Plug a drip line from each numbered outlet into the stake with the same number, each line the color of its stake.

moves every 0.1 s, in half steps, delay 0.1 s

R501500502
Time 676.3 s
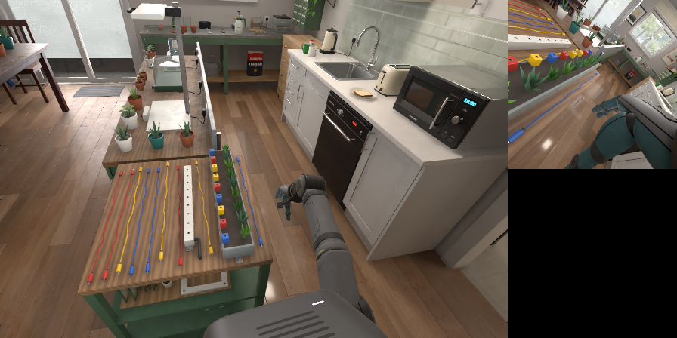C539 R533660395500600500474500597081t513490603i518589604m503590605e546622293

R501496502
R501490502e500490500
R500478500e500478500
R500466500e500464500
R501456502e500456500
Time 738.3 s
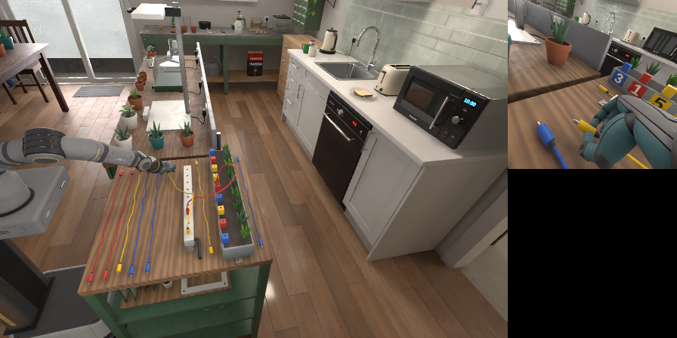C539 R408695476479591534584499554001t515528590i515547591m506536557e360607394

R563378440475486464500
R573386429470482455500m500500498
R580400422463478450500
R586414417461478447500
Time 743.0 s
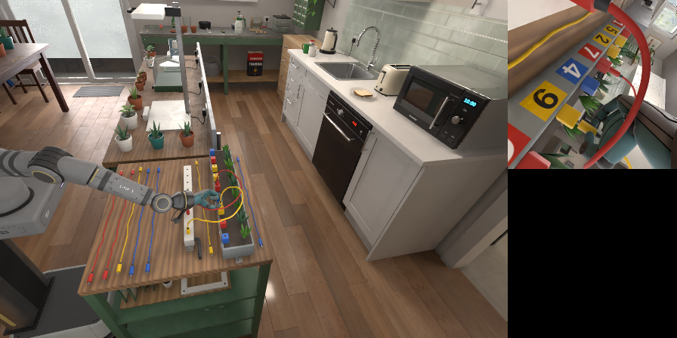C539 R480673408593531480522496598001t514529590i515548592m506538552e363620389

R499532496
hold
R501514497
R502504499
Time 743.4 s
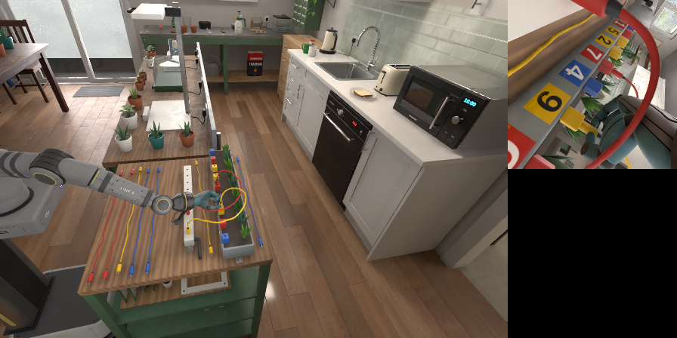C539 R480675408593530481522496598001t512530590i515548592m506538552e363622389

R502500499
R502498499
R502498499
hold
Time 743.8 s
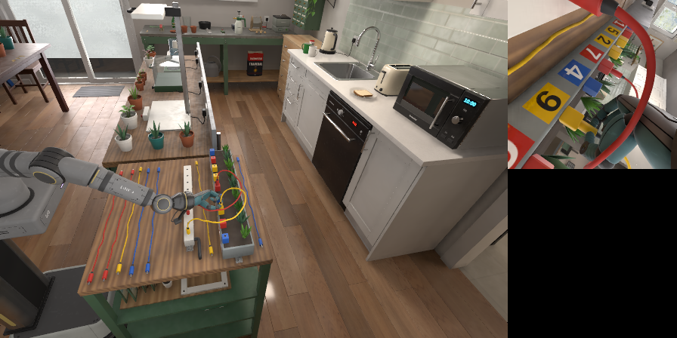C539 R480675408593531480522497598001t514529590i516547592m506538552e363621389

Rt504524484i505477482
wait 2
Rt504521486i505479484m500499501
Rt502511494i502490492m500499504
Rt501498499i500504498m499500506
Rt500493502i498509500m499499508
Rt500492502i498510500m500499506
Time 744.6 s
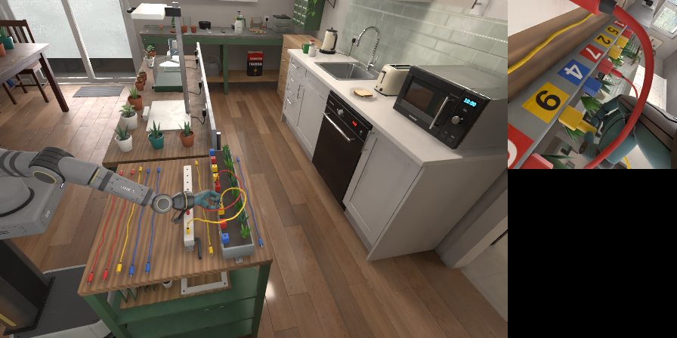C539 R480674408593531480522497598002t514529590i516549591m506537556e363620389

Rt500493501i498507501
Rt500498499i499502500m500500502
Rt500500499
Ri500499500
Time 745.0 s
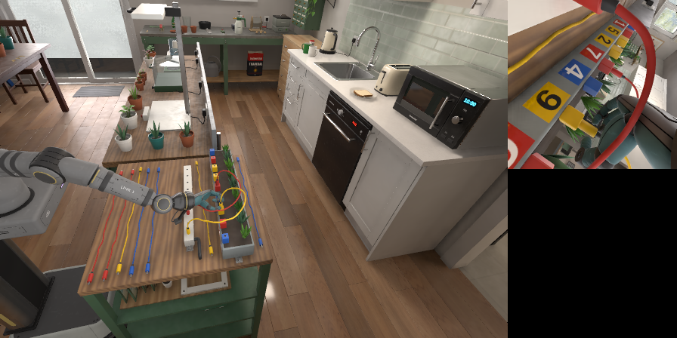C539 R480675408593531480522497598013t514522590i514558592m505536562e363621389

hold
R483494504
R457484512
R433470526507504507500
R422464541519514521500
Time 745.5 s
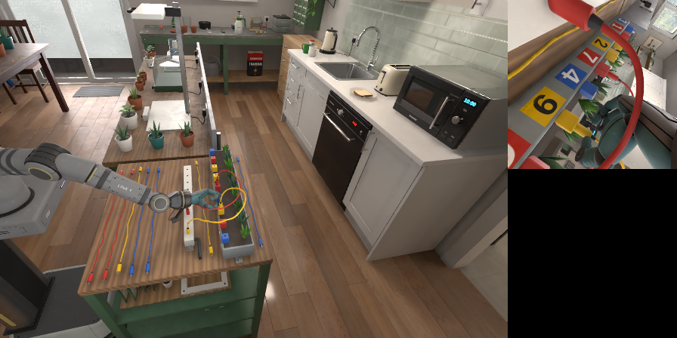C539 R476673409593531480522497598013t514522590i514557592m505536563e362616389

R423468555531520535500
R436476566539526543500
R447484572542526547500
R456490578544528547500
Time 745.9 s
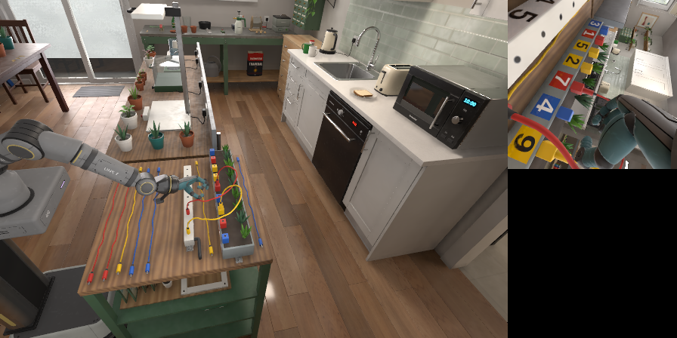C539 R463669419582553477536485592013t514522590i514557592m505536563e357599390

R461496582544528547500
R463502588544528547500
R467508593542528547500
R470512598542528547500
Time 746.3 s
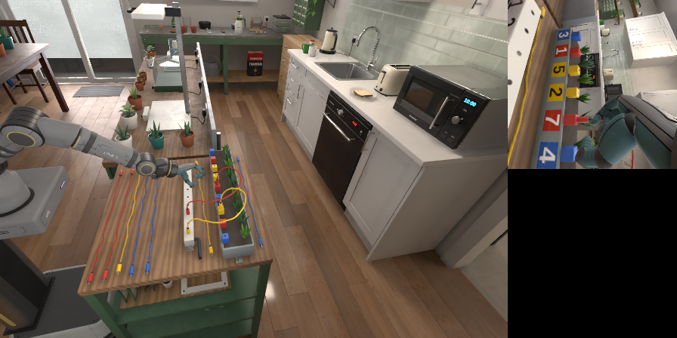C539 R455669434559579483557475578013t514522590i514557592m505536563e354594396

R472516601542528547500
R473522606543528546500
R473526610543526546500
R474532615543526546500
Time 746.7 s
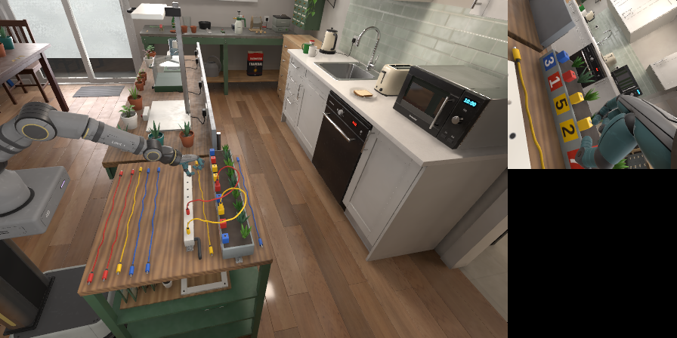C539 R449673452531595498576476560013t514522590i514557592m505536563e354595406

R475538616542528547500
R476546621542528547500
R478554617542526544500
R479560608541526542500
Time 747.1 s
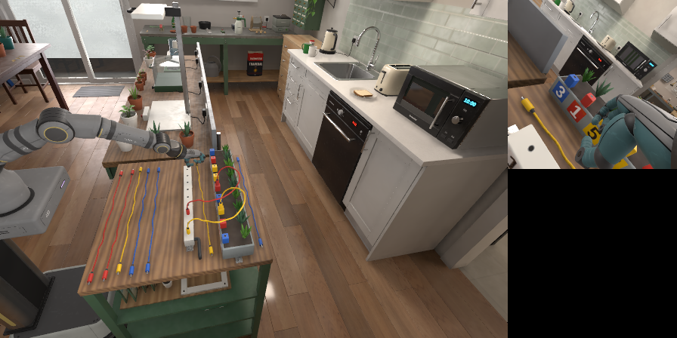C539 R444680474504598520590488541013t514522590i514557592m505536563e356604417

R483560589534520535500
R487556562523514523500
R492542534512508511500
R497522514
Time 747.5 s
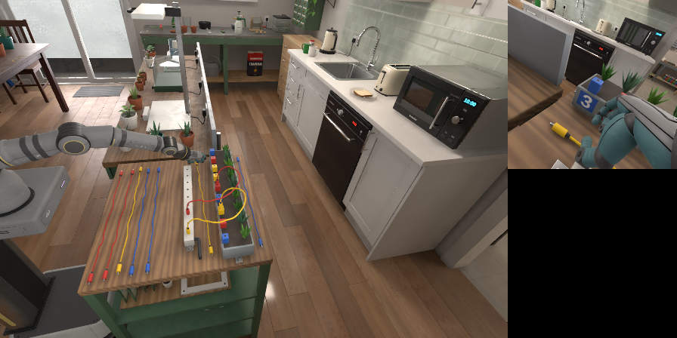C539 R441691490489592538596500529013t514522590i514557592m505536563e358620425

hold
hold
hold
R497500507
R495504518
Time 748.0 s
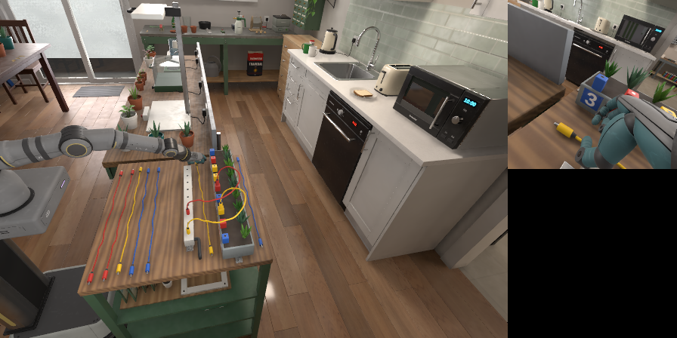C539 R440693491489591539596500528013t514522590i514557592m505536563e358624426

R492512527
R491522530500502500500
R492530527
R493534522
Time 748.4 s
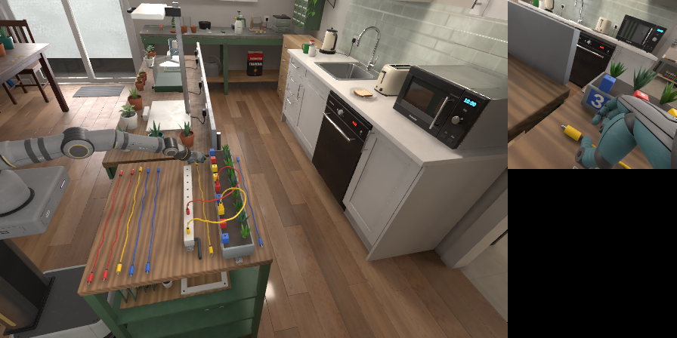C539 R439695495489591539596500528013t514522590i514557592m505536563e356628428

R495532513
R496524505
R498514501
hold
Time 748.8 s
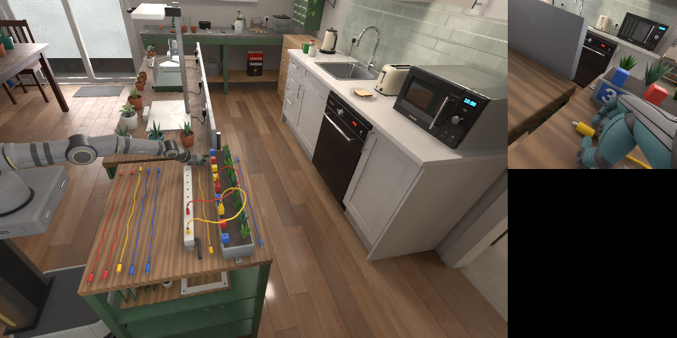C539 R438700498489591539596500527013t514522590i514557592m505536563e355636430

hold
hold
Rt500502500i500497500
Rt501504500i501495500
Ri501495500
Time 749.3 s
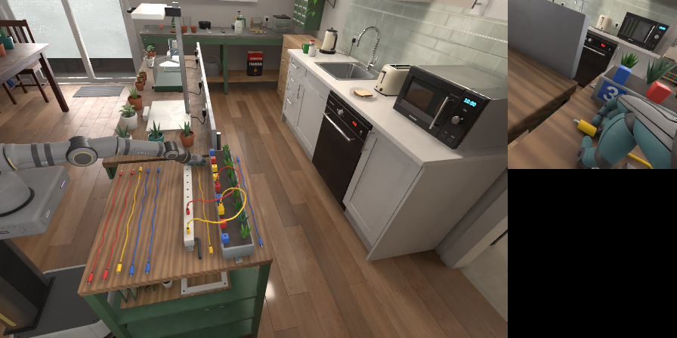C539 R438701498489591539596500527012t514522590i514557592m505536563e355637430

Rt500503500i500495500
Rt500502500i500495500
Rt500502500i501495500
Rt500502500i501495500
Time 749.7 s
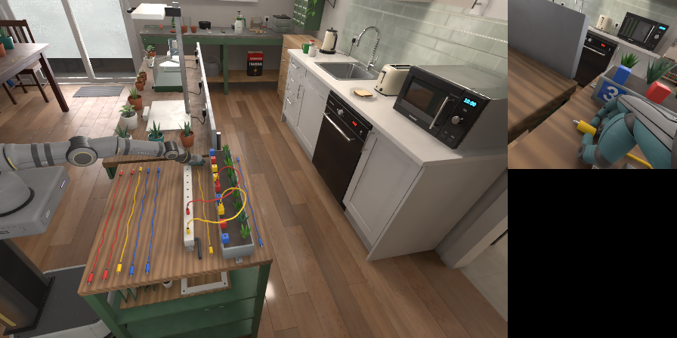C539 R438701498489591539596500527005t515526590i515551592m505536563e355637430

Rt500500499i500498499
Rt500506497i501493496m500500498
Rt501512494i502489492m500500497
R502494499t502513493i503488492
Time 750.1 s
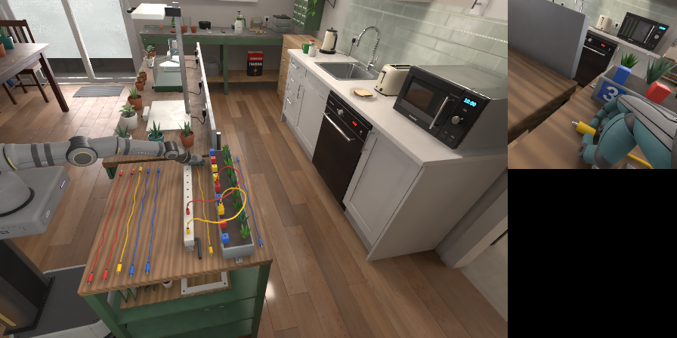C539 R438701498489591539596500527003t515526590i515548592m505536562e355637430

R502468499t502514493i502487492m500500497
R502432499t502514493
R501390497m500500497
R499362498t501510496i502490495
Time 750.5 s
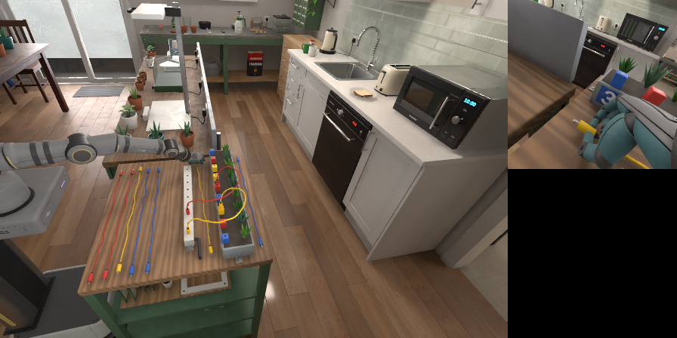C539 R438697498489591539596500527002t515528590i516547591m505536558e355632430

R499346498m500500497
R501342497
R501342497502500499500t501510495m500500498
R499342498502500496500
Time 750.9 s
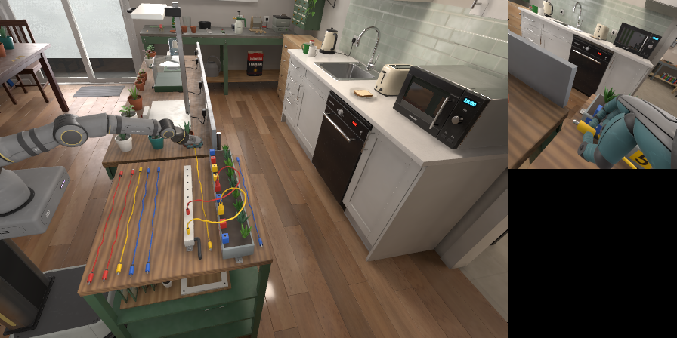C539 R438671498489591539596500527002t515527590i515547592m505536555e354614429

R498340497504498492500m500501498
R498342497503496486500
R498342494503494479500
R500344490501492470500
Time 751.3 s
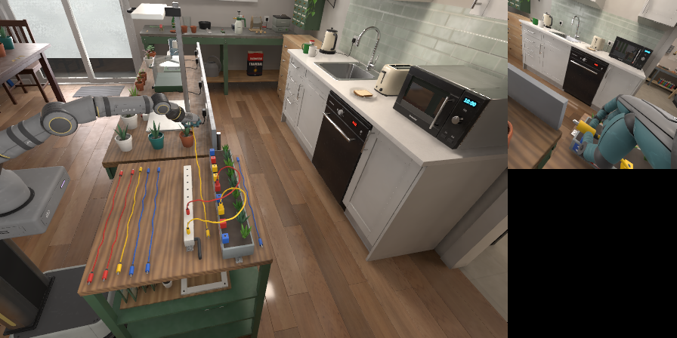C539 R438643498493591541596495528002t515527590i515547592m505537553e351603428

R502346474500490461500
R506356459496490455500
R509372443491492451500
R511390434485494450500
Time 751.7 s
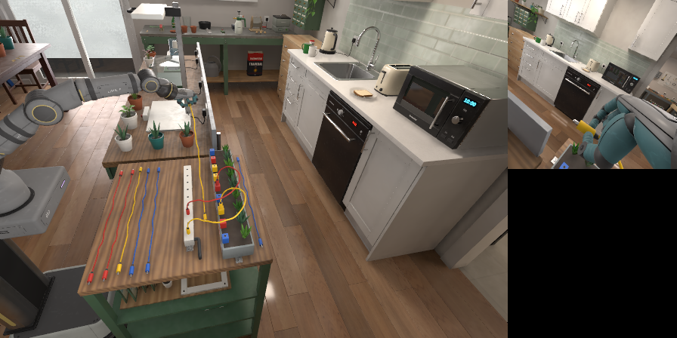C539 R439616495510591541591475533002t515527590i515547592m505537553e345592424

R515410429479498451500
R514426432475498456500
R515436437474500462500
R513438441475500466500
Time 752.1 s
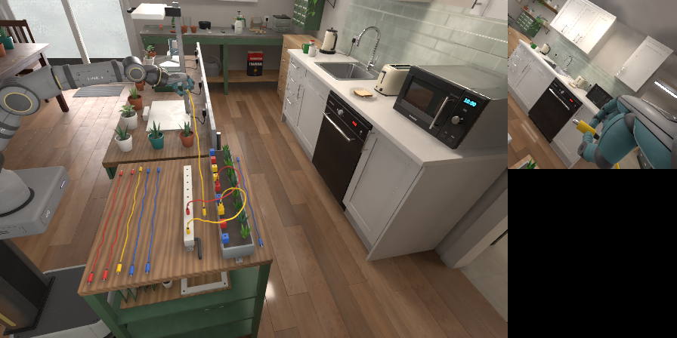C539 R442599483536588531579453539002t515527590i515547592m505537553e338581418

R512438446474500469500
R511436452473500470500
R510434454473500470500
R508430458471500469500
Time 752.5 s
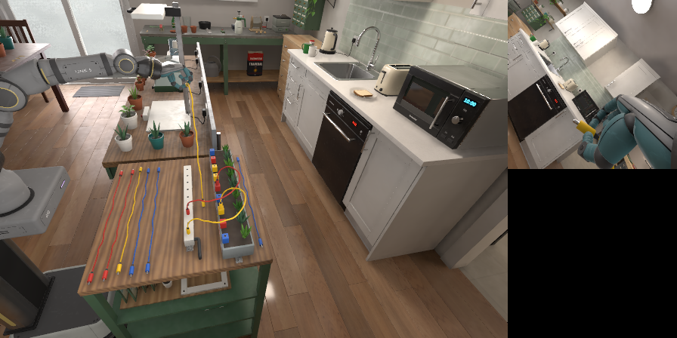C539 R445588473553583518569445548002t515527590i515547592m505537553e335578415

R507426464473500468500
R503426469473498468500
R491428472474498472500
R474432472473496475500
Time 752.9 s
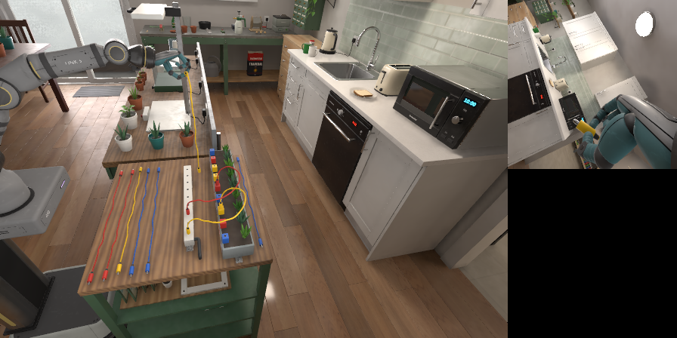C539 R447575466569573505557442558002t515527590i515547592m505537553e333576413

R453442474472494480500t501512494i502489493
R439456474473492485500t501513493i502488492
R427472475470492489500i502488492
R423482475472490490500i501487491
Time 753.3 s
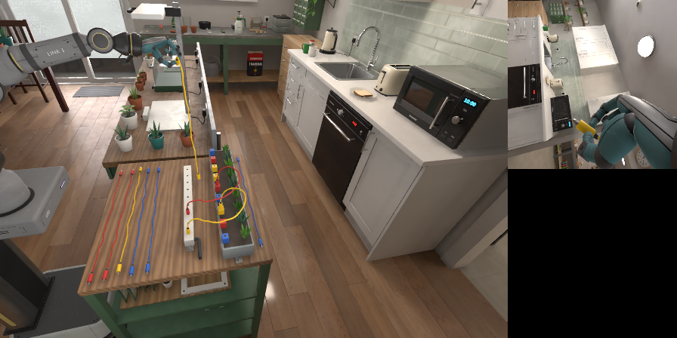C539 R440564461578563496547445569002t515528590i517547592m505537553e326571410

R419490478472488490500t501514493
R421496476473488492500t502514493
R427502467473490492500
R435506455473494492500
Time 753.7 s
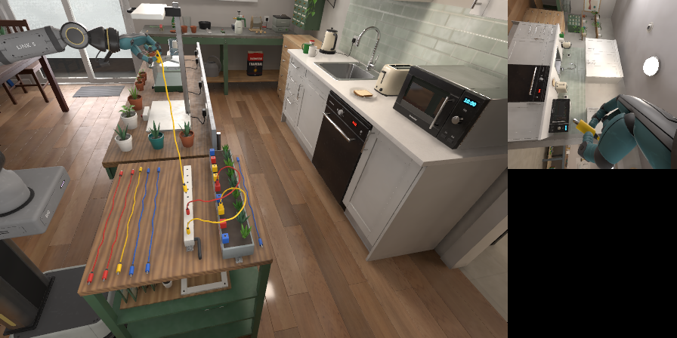C539 R426562457582556491539455581002t515528590i516547592m505537553e312566403

R449508440473498492500
R463508428474502491500
R477510424473506492500
R488512421473512492500
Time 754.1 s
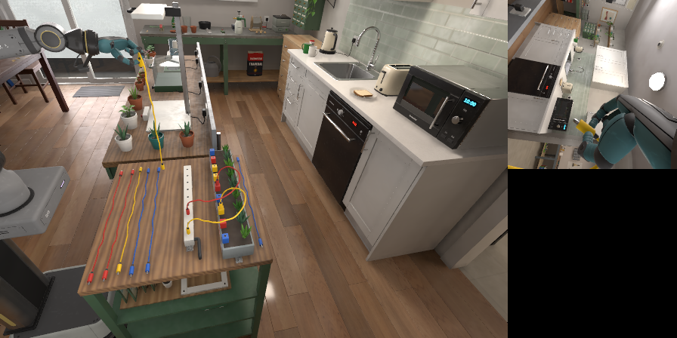C539 R416563448586549484535467588002t515528590i516547592m505537553e299564398

R496512420472518495500
R501512420471522496500
R505512419472524498500
R509512421474526498500
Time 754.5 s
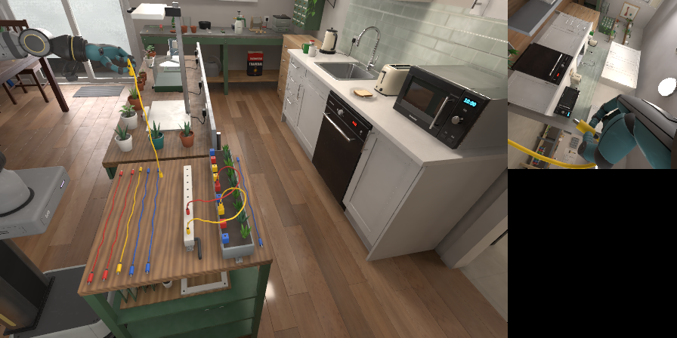C539 R415565433586541469541481589002t515528590i516547592m505537553e293564396

R514510421478526500500
R515512419484524501500
R517512418488522501500
R518512420491520501500
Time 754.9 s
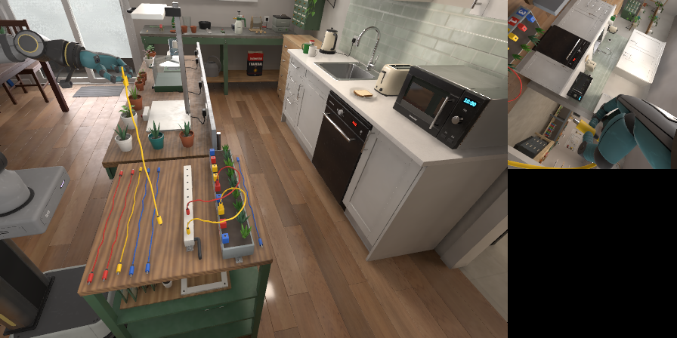C539 R416567419580535451555493584002t515528590i516547592m505537553e292564398

R520510419494516502500
R521510420497512502500
R521510418
R521510420500504500500
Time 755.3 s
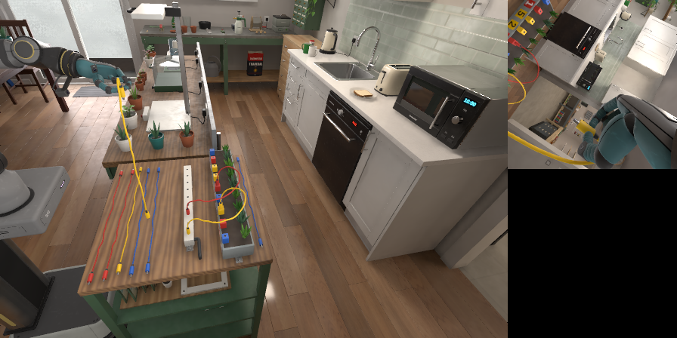C539 R419569404574533442563497578002t515528590i516547592m505537553e293564398

R520508426
R518508437
R515506451
R511504466
